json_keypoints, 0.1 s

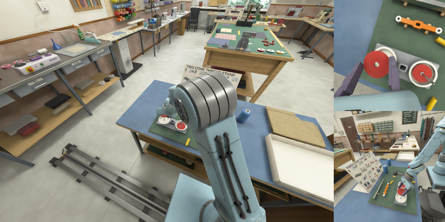R 470 400 122, 50 28 -82, 50 -87 0, 57. Base. Head 23 48. Camera 13 216 676, 62 26 -74, 39 -92 0
{"arm": {"points": [410.7, 366.4, 220.8, 450.9, 433.8, 122.2, 489.4, 367.2, 122.4]}, "base": [0.0, 0.0, 0.000], "head": [0.404, 0.833]}

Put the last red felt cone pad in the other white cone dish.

{"arm": {"points": [412.0, 365.8, 208.7, 453.3, 431.3, 110.1, 489.6, 368.6, 110.4]}, "base": [0.0, 0.2, 0.000]}
